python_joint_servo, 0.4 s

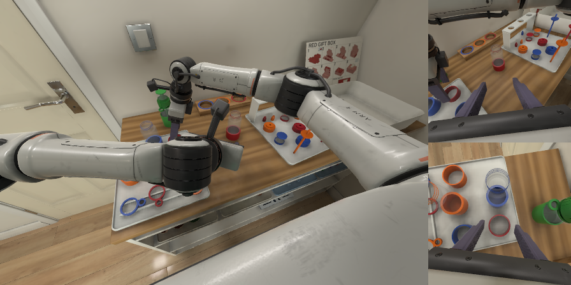R joints 85 16 -85 65 -90 75 -22, 588 -19 927, 9 28 -96, 94 -33 -1, 80. L joints 86 5 -91 120 -142 80 80, 405 -152 1010, 59 -47 -66, -63 -78 0, 70. Torso joints 375. Base. Head -20 49. Camera 144 -27 1341, 62 -23 -75, -34 -94 0
right.servo_j([1.475, 0.271, -1.486, 1.135, -1.563, 1.311, -0.384])
right.gripper.move(0.080)
left.servo_j([1.499, 0.095, -1.585, 2.093, -2.476, 1.395, 1.389])
left.gripper.move(0.070)
torso.move(0.375)
base.move(0.000, 0.000, 0.000)
head.move(-0.351, 0.849)

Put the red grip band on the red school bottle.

right.servo_j([1.455, 0.274, -1.495, 1.141, -1.578, 1.286, -0.383])
left.servo_j([1.499, 0.096, -1.585, 2.092, -2.476, 1.394, 1.388])
left.gripper.move(0.071)
